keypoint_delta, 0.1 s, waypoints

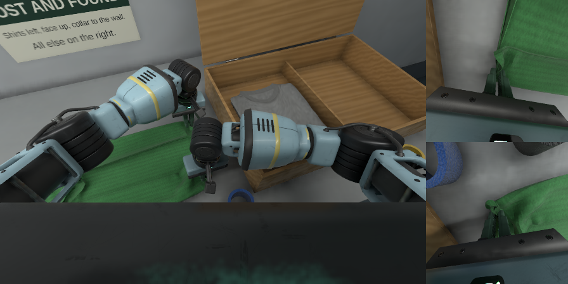R -24 563 238, -5 100 0, -94 -5 -35, 8. L -88 565 446, -4 100 -2, -94 -4 -34, 7. Base. Head 0 57. Camera 580, 0 84 54, 100 0 0

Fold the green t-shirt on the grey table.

R497489500506500500497500496 L494493498496500498504500502 B500500500 E500499
